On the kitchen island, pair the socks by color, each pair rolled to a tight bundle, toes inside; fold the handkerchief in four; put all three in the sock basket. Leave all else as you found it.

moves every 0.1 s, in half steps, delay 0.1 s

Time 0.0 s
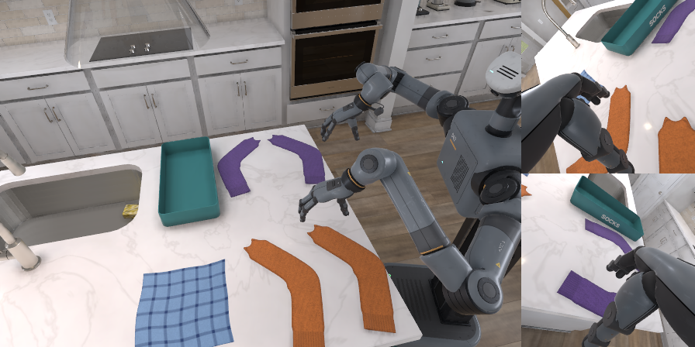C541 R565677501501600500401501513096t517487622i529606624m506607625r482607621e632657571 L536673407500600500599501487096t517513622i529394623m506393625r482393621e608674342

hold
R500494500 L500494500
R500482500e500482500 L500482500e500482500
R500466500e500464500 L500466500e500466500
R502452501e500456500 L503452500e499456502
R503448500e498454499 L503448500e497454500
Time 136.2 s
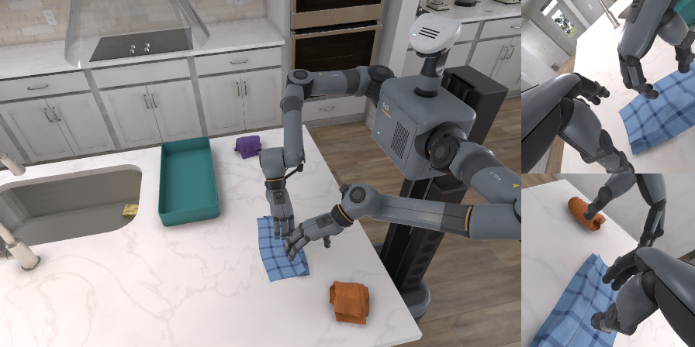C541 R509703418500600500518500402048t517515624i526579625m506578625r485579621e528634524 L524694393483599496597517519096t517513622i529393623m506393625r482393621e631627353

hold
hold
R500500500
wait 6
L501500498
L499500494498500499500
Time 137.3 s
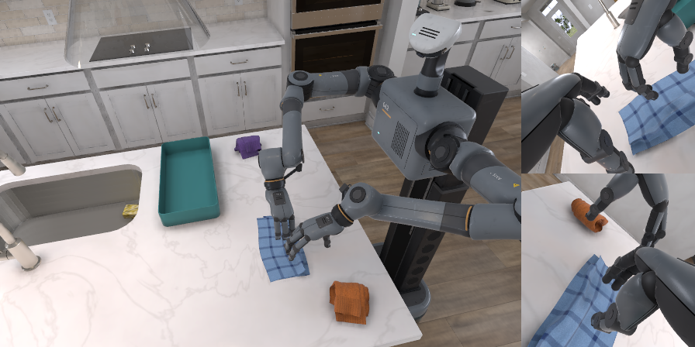C541 R509703418500600500520500402048t517515624i526579625m506578625r485579621e528636524 L524694393483598496597517519096t517513622i529393623m506393625r482393621e631627353

L497500490494502495500
L496502485490504493500
L498504479487506491500e497514498
L500504473485506487500e495522496
L502504470483508483500e494526495
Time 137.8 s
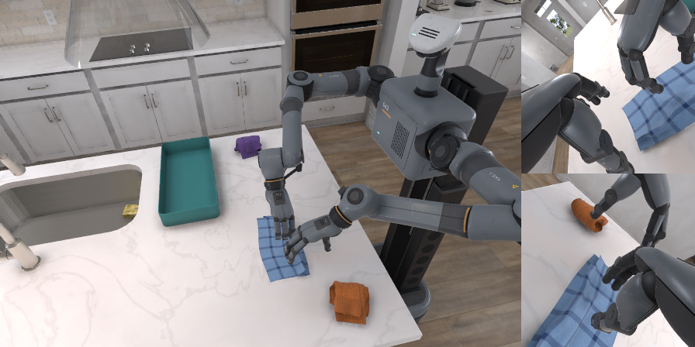C541 R509703418500600500520500402048t517515624i526579625m506578625r485579621e528636524 L523695390488599490598514515096t517513622i529393623m506393625r482393621e630629353

L505504466482512480500e492524497
L509506464483516475500e495528496
L514506463483520473500e498532496
L519506464485524469500e498536496
L525506466490528466500e497538498
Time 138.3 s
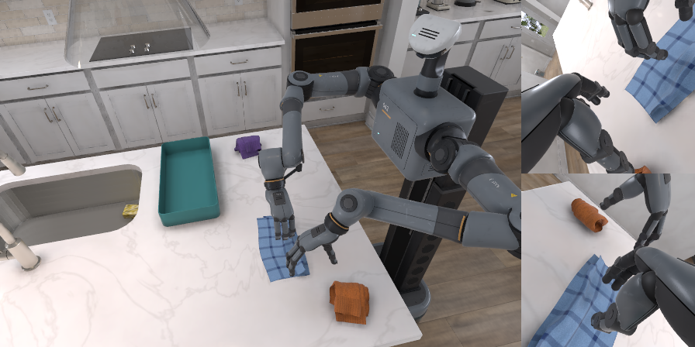C541 R509703418500600500520500402048t517515624i526579625m506578625r485579621e528636524 L526696380505597475600495501096t517513622i529393623m506393625r482393621e629636352

L531506471496532465500e500542497
L536504474500538466500e500540500
L541502478505544466500e502540501
L543500482511548468500e506538502
L546496484517552473500e509540504
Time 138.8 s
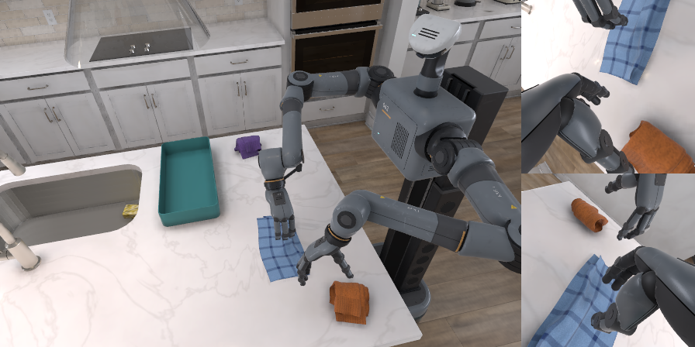C541 R509704418500600500520500402048t517515624i526579625m506578625r485579621e528636524 L535697372525591467589465470096t517513622i529393623m506393625r482393621e629647352

L547494487522554479500e513542507
L546494491526556484500e513540507
L543490492527556490500e513534507
L540488492530554497500e514534508
L539488494530552502500
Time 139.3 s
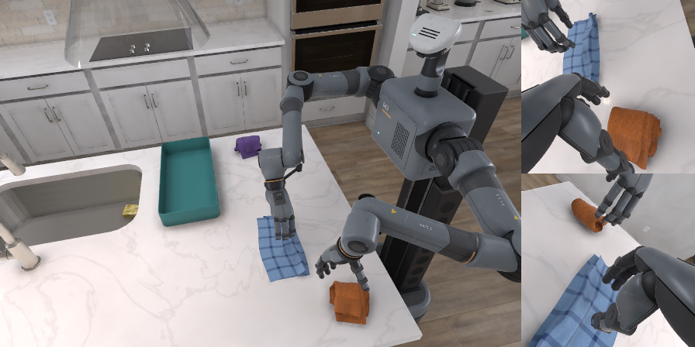C541 R509704418500600500520500402048t517515624i526579625m506578625r485579621e528636524 L547696369524593472554464424096t517513622i529393623m506393625r482393621e633657353

L535488496529548508500
L531488495525542510500
L528488496523536512500
L522490496522530511500
L518492496517524510500
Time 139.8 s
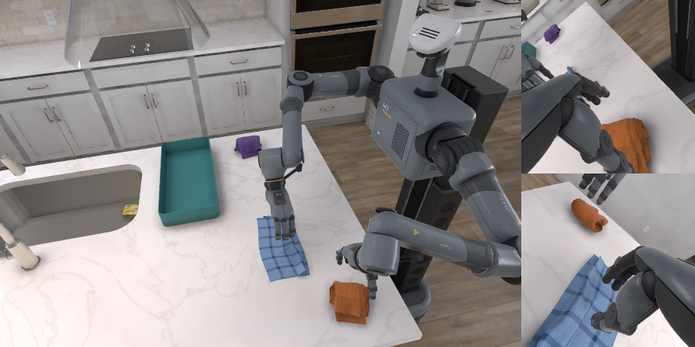C541 R509703418500600500520500402048t517515624i526579625m506578625r485579621e528636524 L556693368507599490518489402096t517513622i529393623m506393625r482393621e638665356

L514494498511518508500e506502502
L508494499506512505500
hold
hold
hold
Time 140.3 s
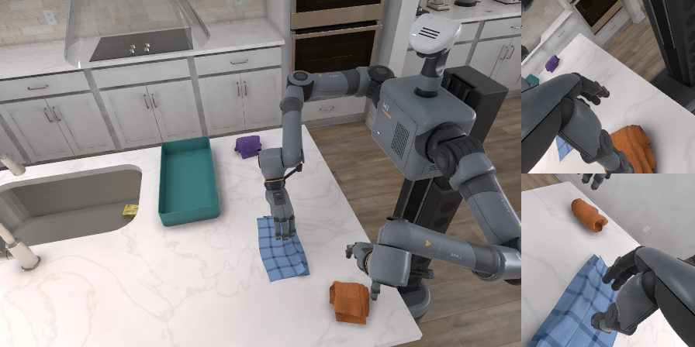C541 R509703418500600500520500402048t517515624i526579625m506578625r485579621e528636524 L559691367500600500503500400096t517513622i529393623m506393625r482393621e639666356

L500500500
hold
L502500501
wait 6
R499500502 L500510500502500501500e506496499
R499504502 L500518500e508492499
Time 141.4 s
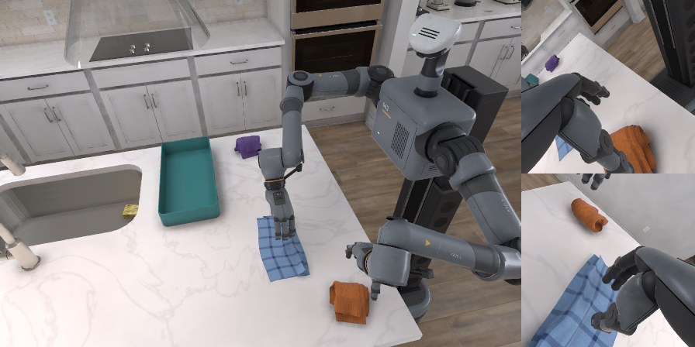C541 R509703418500600500520500402048t517515624i526579625m506578625r485579621e528636524 L559691367500600500503500400096t517513622i529393623m506393625r482393621e639666356

R499520502 L502518501e511488498
R500540500 L500512500e507486497
R500554500 L500506500e504492498
R497556500 L500502500
R497550500
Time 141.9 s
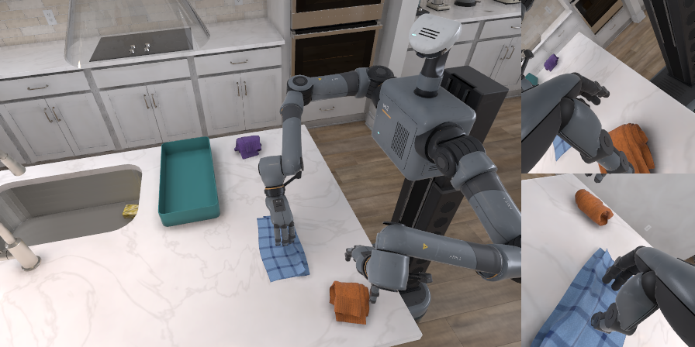C541 R509713418500600500520500402048t517515624i526579625m506578625r485579621e528639523 L559695367500600500503500400096t517513622i529393623m506393625r482393621e641664356

R500540500
R502528501
R502516501
hold
Rt500501500
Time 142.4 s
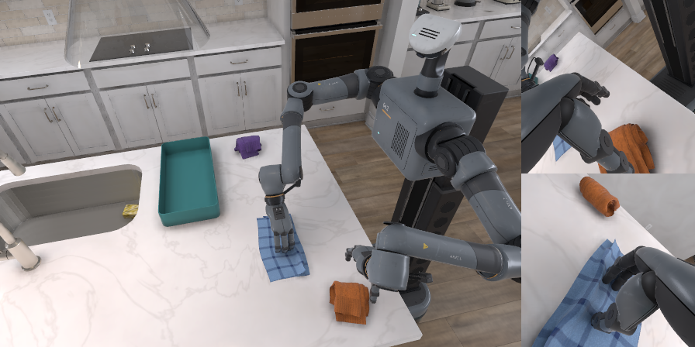C541 R509720418500600499520500402047t517514624i526578625m506578625r485579621e528645521 L559695368500600500503500400096t517513622i529393623m506393625r482393621e641664356

R500508500m500501500
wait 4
Rt500502500
Ri500500499
hold
Rm500501500
hold
hold
Ri500500501
hold
hold
Rt501502499
hold
hold
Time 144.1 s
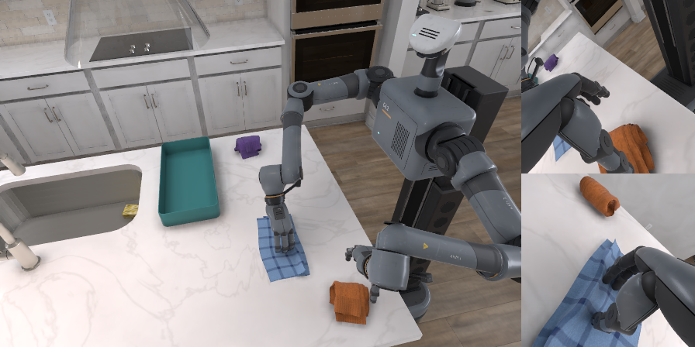C541 R509720418500600500520500402046t517516623i526578625m506579624r485579621e528645521 L559695368500600500503500400096t517513622i529393623m506393625r482393621e641664356

hold
hold
hold
Rt500500501m500501501
Rt500499501
hold
hold
Ri500501500
Rt499498500
Rm500501500
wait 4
Rt500498500
hold
hold
hold
Ri500502500
hold
hold
Rt500499501
hold
hold
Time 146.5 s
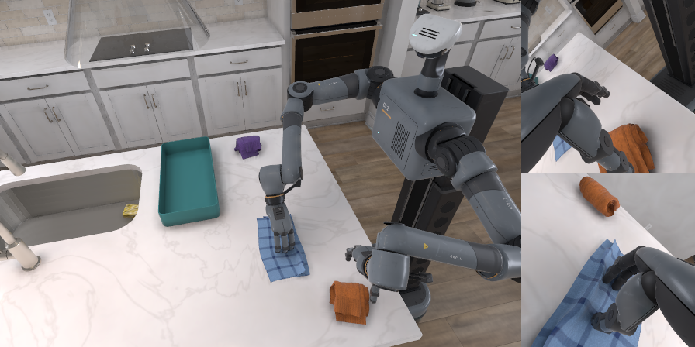C541 R509720418499600499520500402047t517515624i526579625m506578624r485579621e528645521 L559695368500600500503500400096t517513622i529393623m506393625r482393621e641664356

hold
hold
Rt501499500i500500501
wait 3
Rt500500499i500500499
Rm500499500
hold
hold
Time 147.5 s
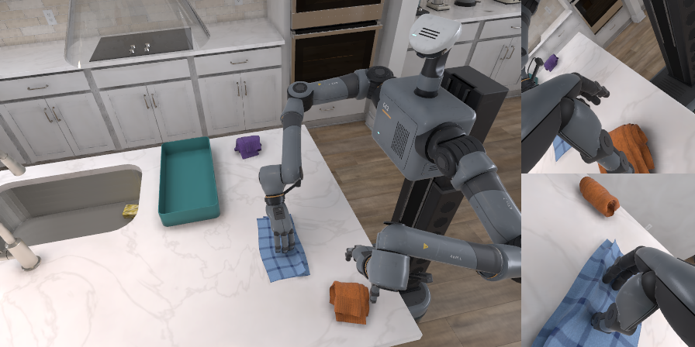C541 R509720417500600499520500402048t517514623i526579624m506579624r485579621e528645521 L559695368500600500503500400096t517513622i529393623m506393625r482393621e641664356

Ri500499500
hold
hold
hold
Rt500501500
Rt500501501
Rt500502501i500499501
hold
hold
Ri500499500
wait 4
Rt501501499
Ri500499499
hold
Rt500501500
Rt500505500i500496500m500495500r500495500
hold
Ri500496500m500495500r500495500
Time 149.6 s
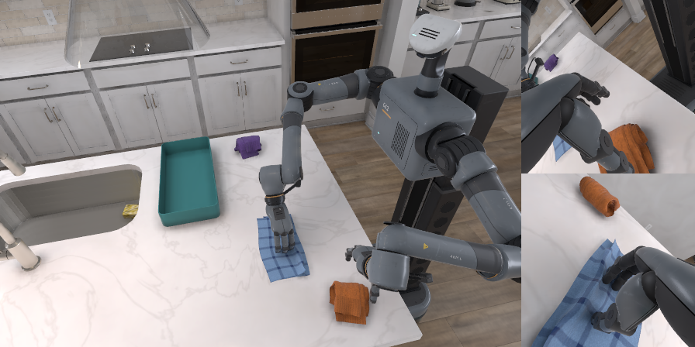C541 R509720417499600500520500402045t517516623i526577624m506577624r485578621e528645521 L559695368500600500503500400096t517513622i529393623m506393625r482393621e641664356

Rt500504500i500496500m500495500r500495500
Rm500495500r500495500
Rt500504500i500496500m500496500r500495500
Rt500504500i500497500m500496500r500495500
Rt500504500i500497500m500496500r500495500
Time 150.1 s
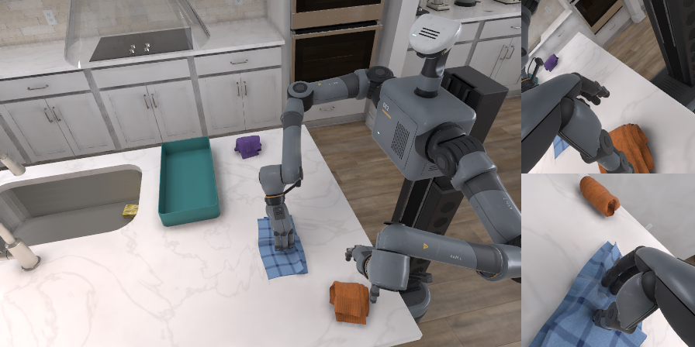C541 R509720418499600500520500402034t517520623i526571624m506569624r485569621e528645521 L559695368500600500503500400096t517513622i529393623m506393625r482393621e641664356

Rt500504500i500497500m500496500r500495500
Rt500505500i500497500m500495500r500495500
Rt500505500i500497500m500495500r500495500
Rt500505500i500497500m500495500r500495500
Rt500505500i500497500m500495500r500495500
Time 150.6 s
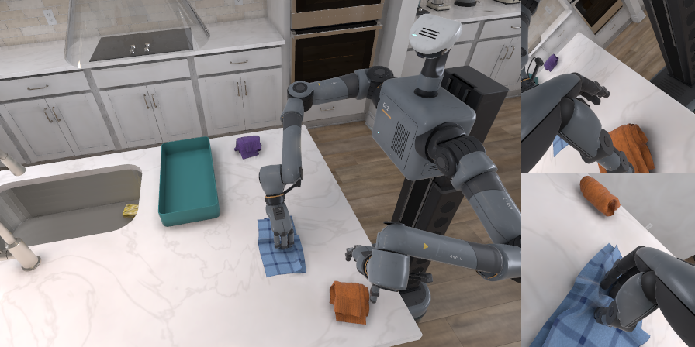C541 R508720418499600500520500402024t516524624i525567624m506562624r486561621e528645521 L559695368500600500503500400096t517513622i529393623m506393625r482393621e641664356

Rt501506500i500497500m500495500r500495500
Rt501506500i500497501m500495500r500495500
Rt501506500i500497501m500495500r500495500
Rt500506500i500496500m500495500r500495500
Rt500506500i499494500m500495500r500495500
